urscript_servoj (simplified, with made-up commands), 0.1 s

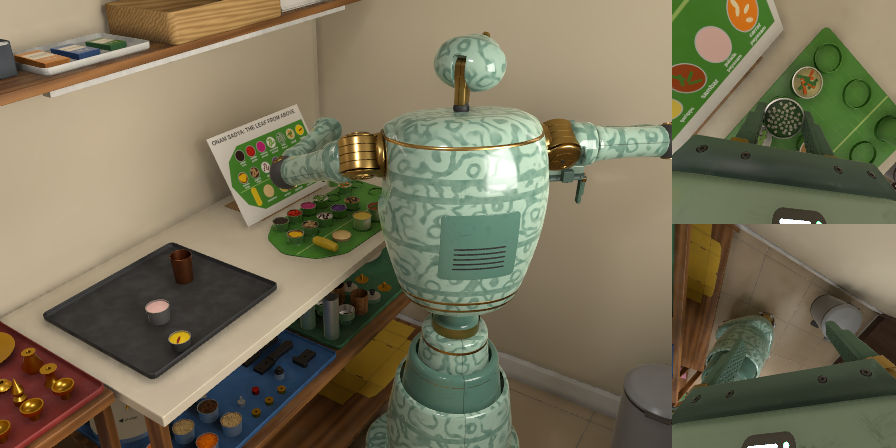R joints 36 87 -44 128 107 -95 69, 339 -389 92, 0 0 -100, 0 -100 0, 110. L joints 65 40 -55 82 84 -93 -132, 621 275 82, 34 -8 -94, -23 -97 0, 49. Torso joints 304. Base. Camera -1391 404 994, 88 -6 -47, -8 -100 -3
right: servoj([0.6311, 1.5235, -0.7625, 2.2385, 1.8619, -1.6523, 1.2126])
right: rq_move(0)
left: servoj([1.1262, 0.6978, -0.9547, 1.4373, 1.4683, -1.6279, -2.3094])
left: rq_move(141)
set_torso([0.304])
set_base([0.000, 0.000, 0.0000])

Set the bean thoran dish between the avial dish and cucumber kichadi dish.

left: servoj([1.0989, 0.6813, -0.9587, 1.4038, 1.4277, -1.5781, -2.3423])
left: rq_move(164)
